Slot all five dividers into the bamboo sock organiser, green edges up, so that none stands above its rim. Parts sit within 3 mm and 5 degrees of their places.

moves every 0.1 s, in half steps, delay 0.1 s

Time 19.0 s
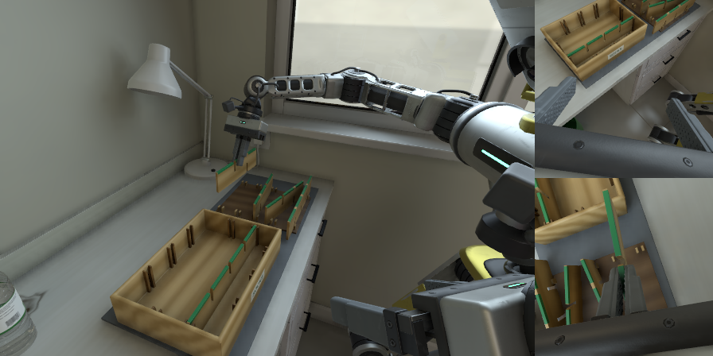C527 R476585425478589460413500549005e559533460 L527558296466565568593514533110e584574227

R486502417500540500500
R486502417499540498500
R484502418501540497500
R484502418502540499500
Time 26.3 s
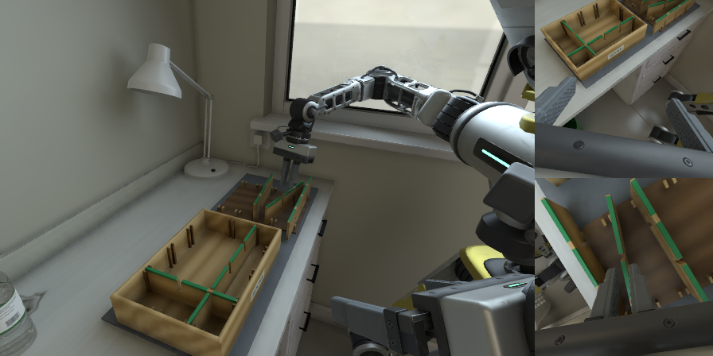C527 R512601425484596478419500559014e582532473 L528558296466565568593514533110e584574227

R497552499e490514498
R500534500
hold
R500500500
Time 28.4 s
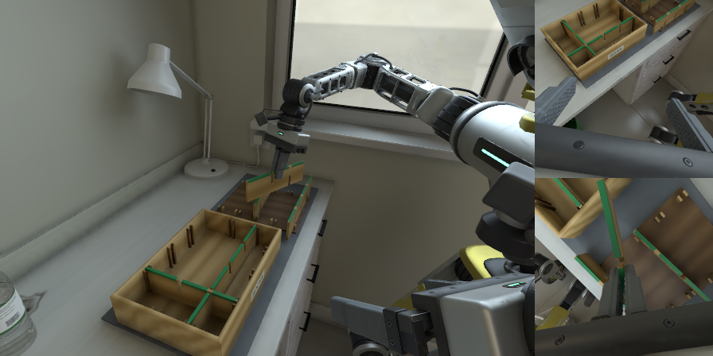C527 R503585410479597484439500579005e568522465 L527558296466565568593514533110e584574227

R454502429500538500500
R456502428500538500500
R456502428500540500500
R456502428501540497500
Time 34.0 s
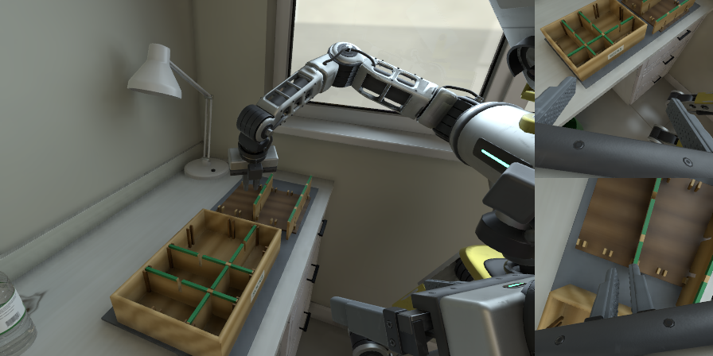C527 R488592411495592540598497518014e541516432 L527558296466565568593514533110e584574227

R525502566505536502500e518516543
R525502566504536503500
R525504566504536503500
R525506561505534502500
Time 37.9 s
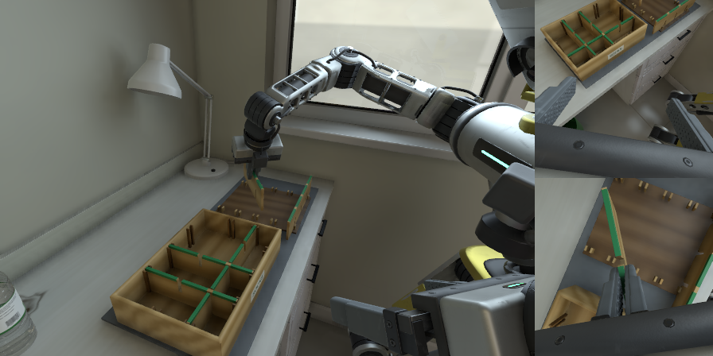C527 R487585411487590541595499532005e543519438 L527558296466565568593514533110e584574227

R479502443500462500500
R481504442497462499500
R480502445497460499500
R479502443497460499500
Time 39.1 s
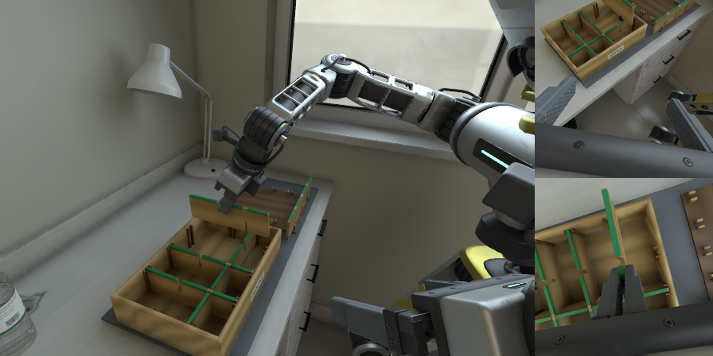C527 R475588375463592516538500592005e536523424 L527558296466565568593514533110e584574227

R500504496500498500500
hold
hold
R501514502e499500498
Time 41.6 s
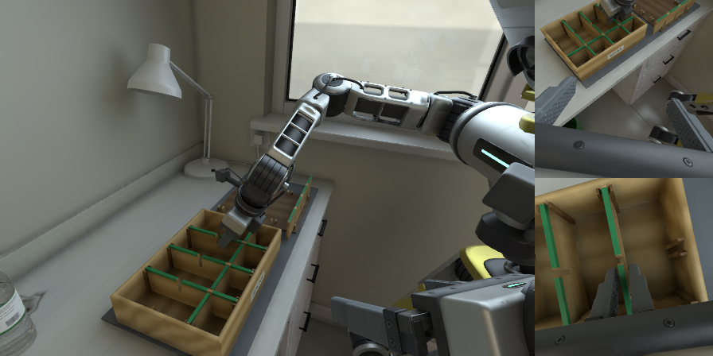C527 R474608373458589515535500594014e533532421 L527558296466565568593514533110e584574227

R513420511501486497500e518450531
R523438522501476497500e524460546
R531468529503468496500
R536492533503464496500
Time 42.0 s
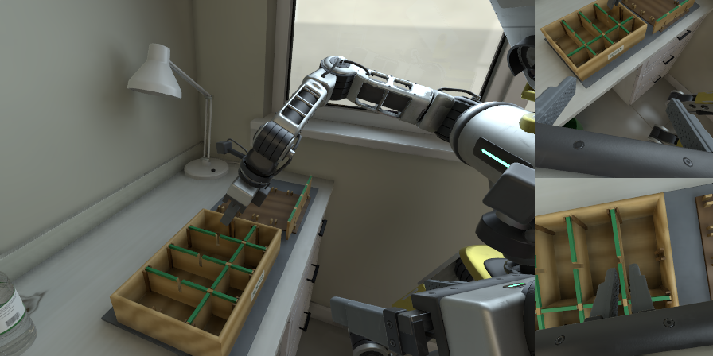C527 R477592376457590512525500597014e537523428 L527558296466565568593514533110e584574227

R538502534502462495500
R538502534502460495500
R538502534500460496500
R538502534501462497500
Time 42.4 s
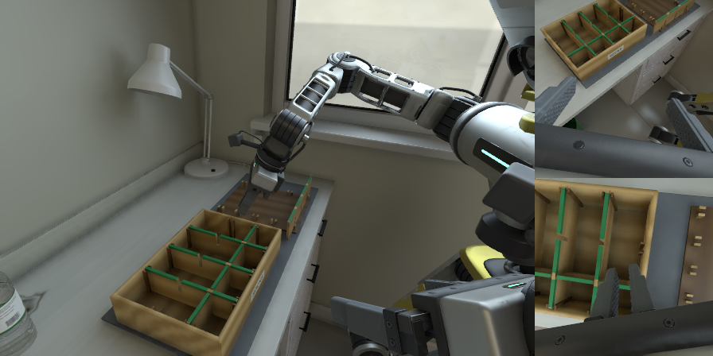C527 R485591383458591501497498600014e544522441 L527558296466565568593514533110e584574227

R538504534503462496500
R538504534503460496500
R539504536502460495500
R541502535502462495500
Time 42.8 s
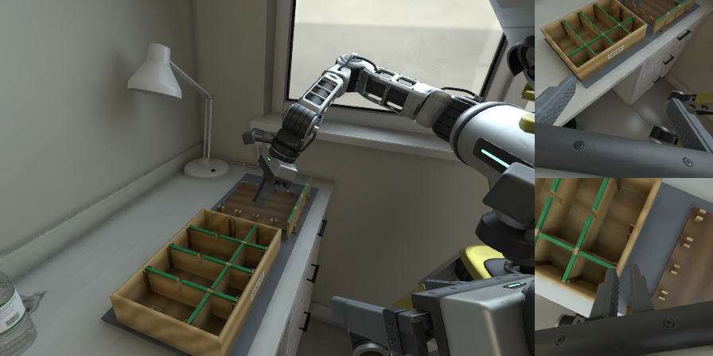C527 R493592390462592490469497595014e553523453 L527558296466565568593514533110e584574227

R540502533503462496500e545504539
R540502533503460496500
R539502536502460495500
R541502535502460495500
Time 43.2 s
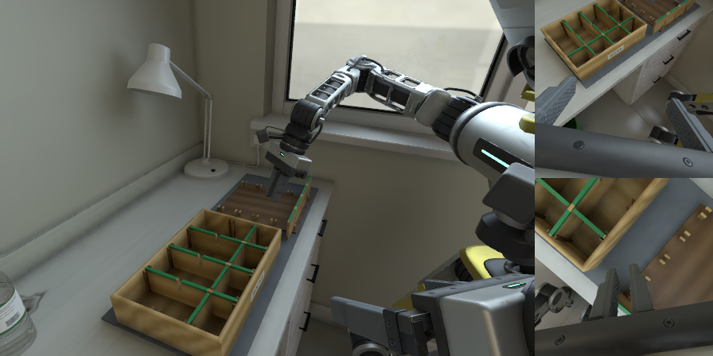C527 R502592397468593482443497582014e563525462 L527558296466565568593514533110e584574227

R541502535501460497500
R541502535503460496500
R540504538503462496500
R539504536503462496500
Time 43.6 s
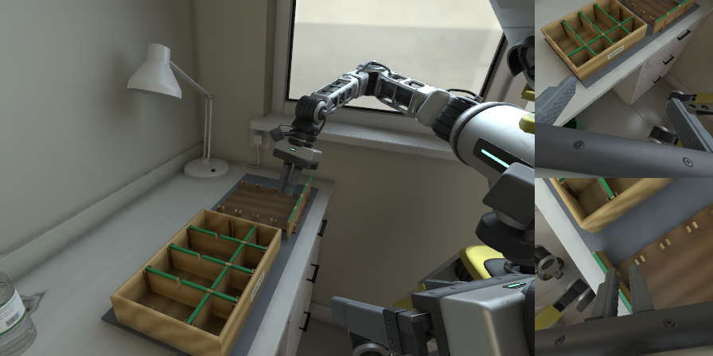C527 R511593405478594475422498562014e573529469 L527558296466565568593514533110e584574227

R542508537503460496500
R536514531503466496500
R525522521501476497500
R513522511501486497500
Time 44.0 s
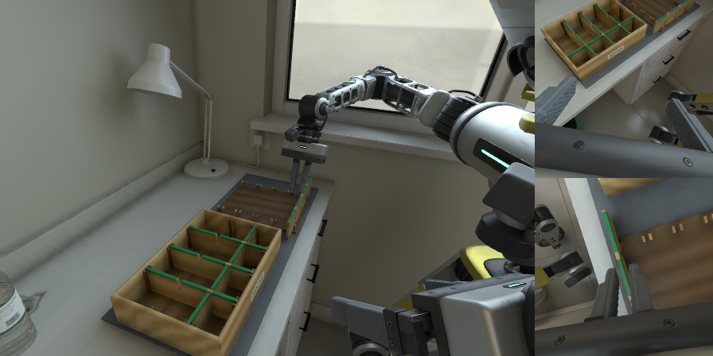C527 R519595412487595471408499539014e582532473 L527558296466565568593514533110e584574227

hold
R500504500
hold
hold
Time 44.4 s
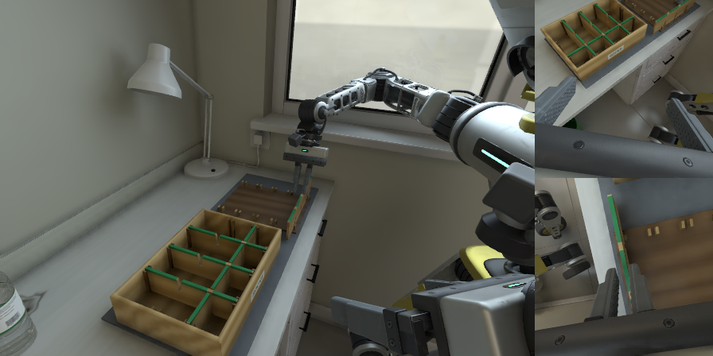C527 R521597414490595471406500533014e583533473 L527558296466565568593514533110e584574227

R500524500
R500548500e489504497
R500560500
R500554500
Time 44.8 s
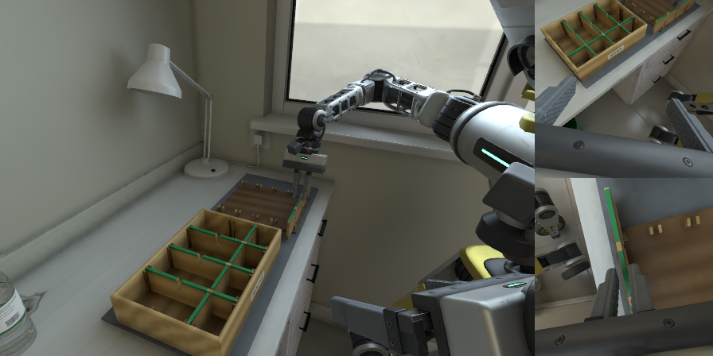C527 R521604414490595471406500533014e582534473 L527558296466565568593514533110e584574227

R500534500
R500512500
hold
hold
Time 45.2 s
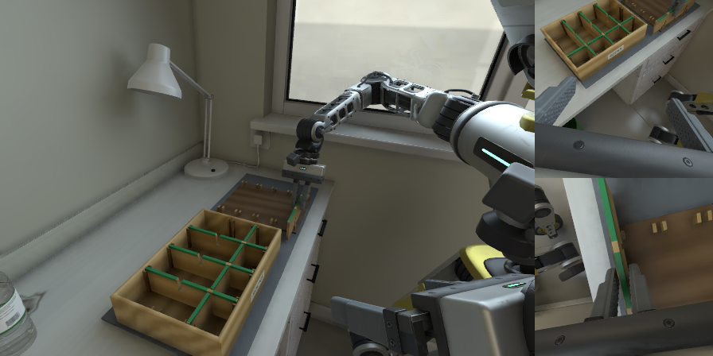C527 R521610414490595471406500533014e580536472 L527558296466565568593514533110e585574227

R500500500500502500486
hold
hold
hold
R500494500
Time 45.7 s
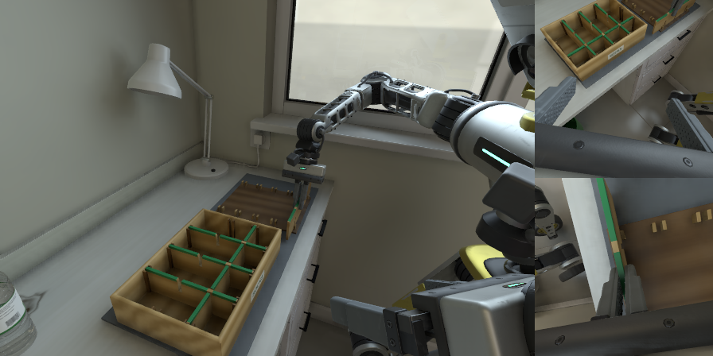C527 R521610414490595471406500534005e580536472 L527558296466565568593514533110e585574227

R500470500
R500442500
R500416500
R496406497
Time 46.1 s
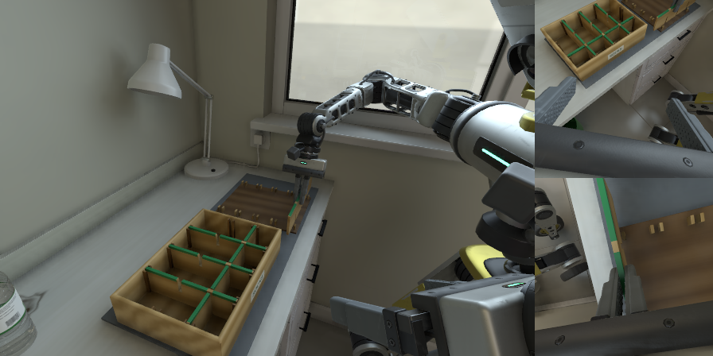C527 R521604414490595471406500534005e581534473 L527558296466565568593514533110e585574227

R484416482e484470490
R467436463e458462479
R448466444
R436492430
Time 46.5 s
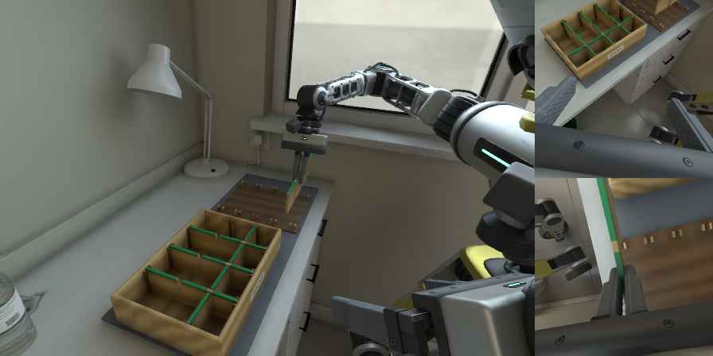C527 R517587410490595471406500534005e579528471 L528558296466565568593514533110e584574227

R431504424502500499500
R431504424
R431504424
R431504424501500502500
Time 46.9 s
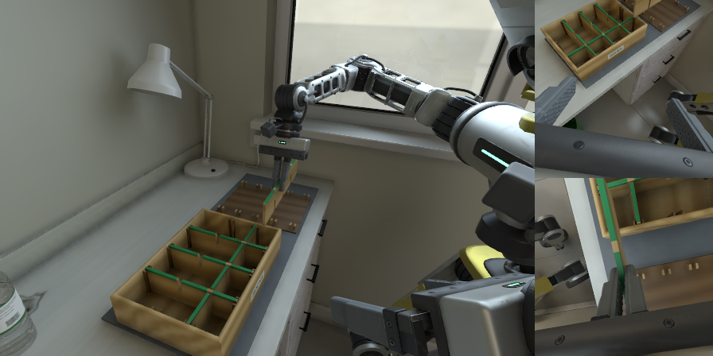C527 R503586394491596472406501534005e560524459 L527558296466565568593514533110e584574227

R431504424e430494419
R431502424501502502500
R430502426
R430504426
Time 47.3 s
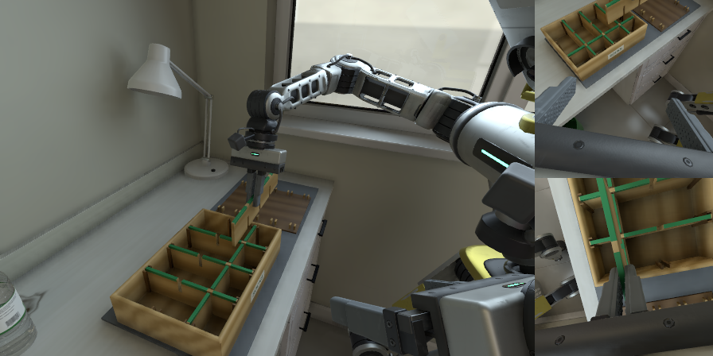C527 R488587378491596473406500534005e545523443 L527558296466565568593514533110e584574227

R429504424503500501500
R431504425
R433504429
R436504434
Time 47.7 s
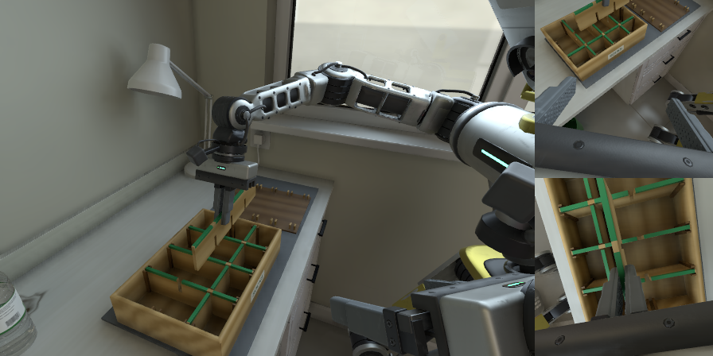C527 R473588362491596474406500534005e534527421 L527558296466565568593514533110e584574227

R447508446
R463514460
R478512480502502499500
hold
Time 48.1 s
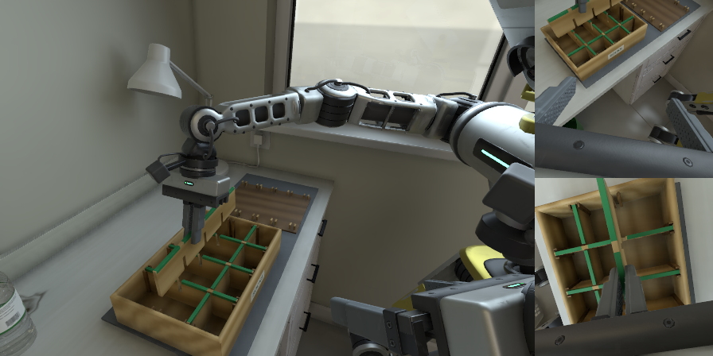C527 R462589350491596474406500534005e531534399 L527558296466565568593514533110e584574227

hold
R499500503501500502500
hold
hold
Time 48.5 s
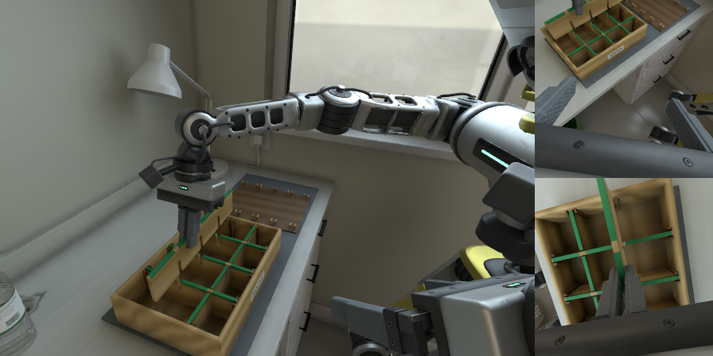C527 R461590349491596475406500535005e531535395 L527558296466565568593514533110e584574227

R500514500
R500526500
R498524496
R497512495
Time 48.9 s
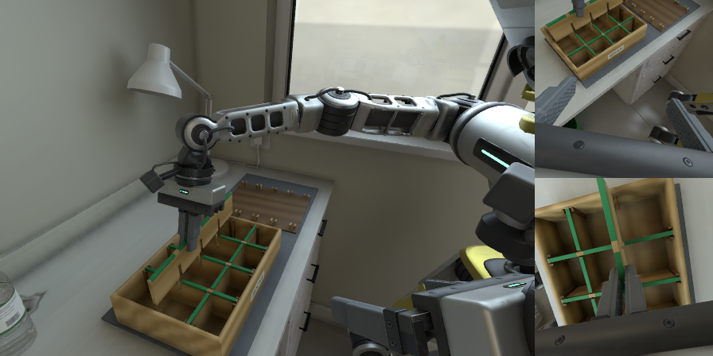C527 R461593349491596475406500535005e531536395 L527558296466565568593514533110e584574227

R498508496496500502500
R500512500493500504500
R502528504494500501500
R501542502
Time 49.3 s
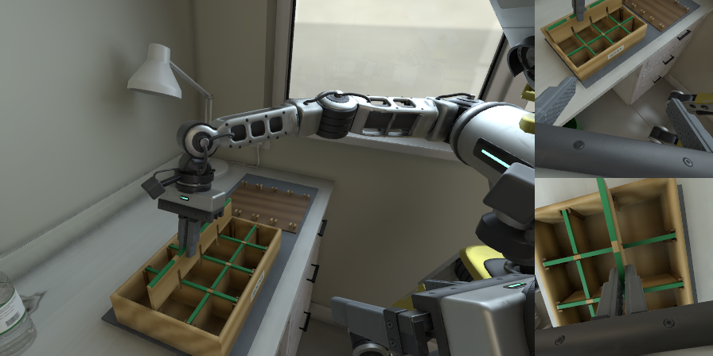C527 R461596348489595472406500535005e531538396 L528558296466565568593514533110e584574227

R498552501
R499548503
R499542503
R498530501
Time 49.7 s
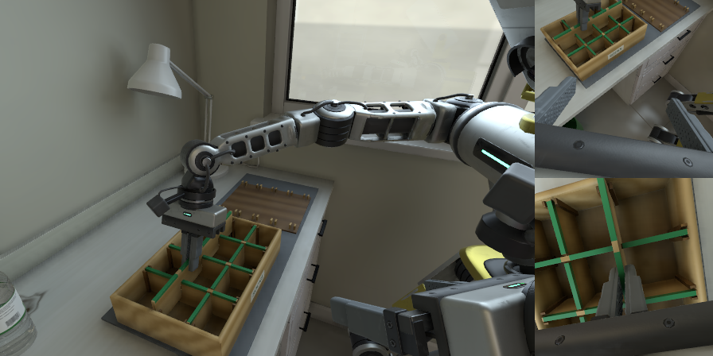C527 R461605349490595471406500535005e531543396 L527558296466565568593514533110e584574227

R498518501
hold
hold
hold
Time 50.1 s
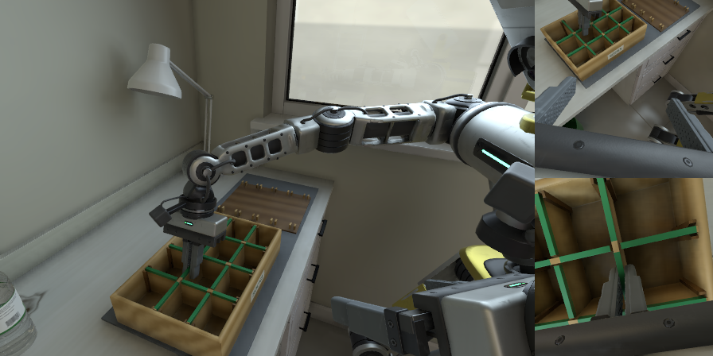C527 R461609349490595471406500535005e531546395 L528558296466565568593514533110e584574227

hold
hold
hold
R499502503500500500525
hold
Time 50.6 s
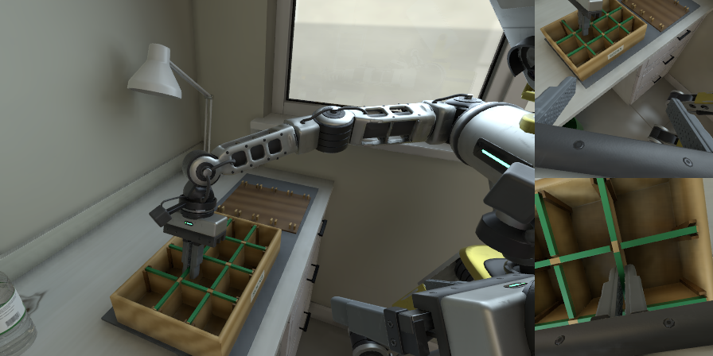C527 R461609349490595471406500535005e531546395 L528558296466565568593514533110e584574227

hold
hold
R502480499
R500448500
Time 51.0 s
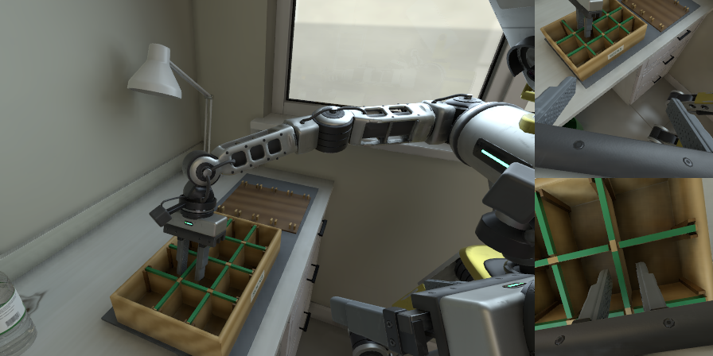C527 R461610349490595471406500535030e531546396 L527558296466565568593514533110e584574227

R502420499
R508410498
R522412491
R540420486e506434542
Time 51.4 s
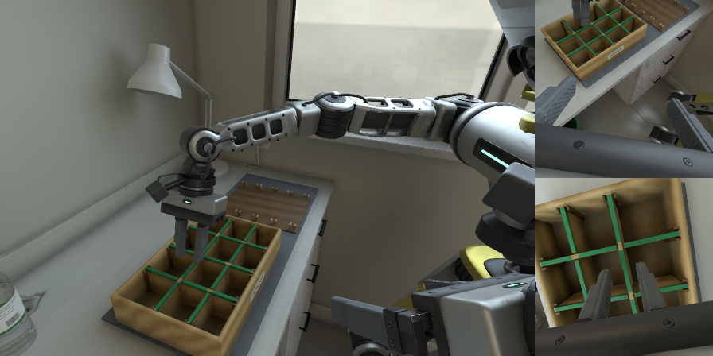C527 R462595349489595471406500535030e531537399 L527558296466565568593514533110e584574227

R555426480
R561430479
R557440479
R545454483
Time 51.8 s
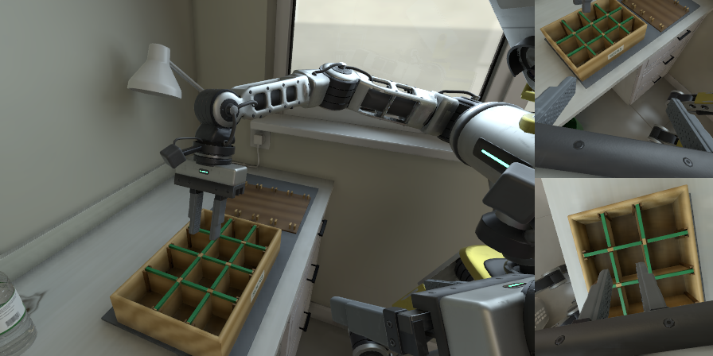C527 R472579345489595471406500535030e532524408 L527558296466565568593514533110e584574227

R528472490
hold
R502498499500500500500
hold
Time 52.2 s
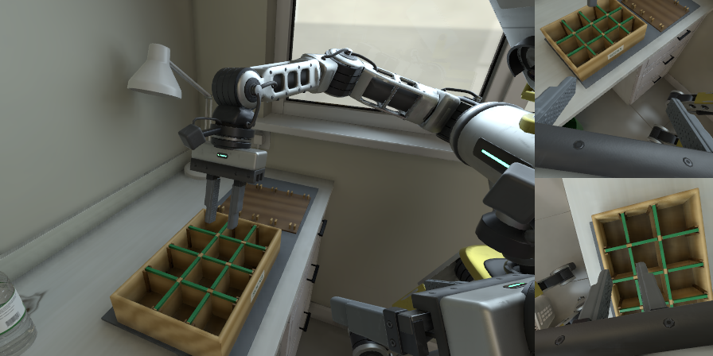C527 R479572342489595471406500535030e534519411 L527558296466565568593514533110e584574227

hold
hold
hold
hold
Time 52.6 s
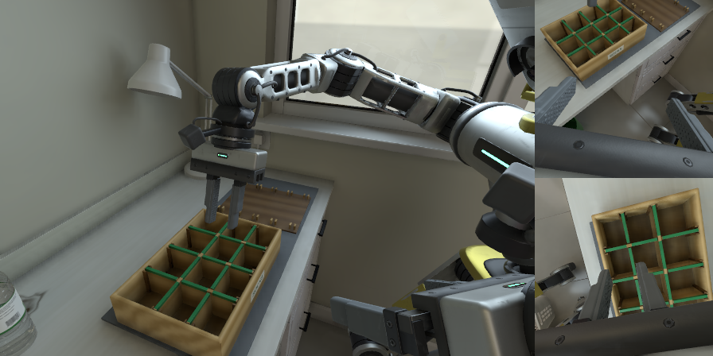C527 R479572342489595471406500535030e534519411 L527558296466565568593514533110e584574227

hold
hold
hold
hold
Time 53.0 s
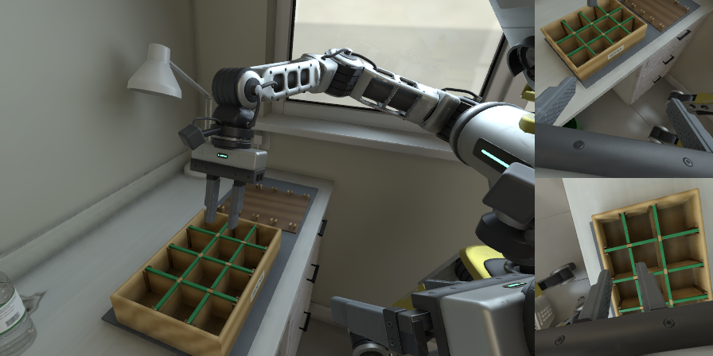C527 R479572342489595471406500535030e534519411 L527558296466565568593514533110e584574227

done
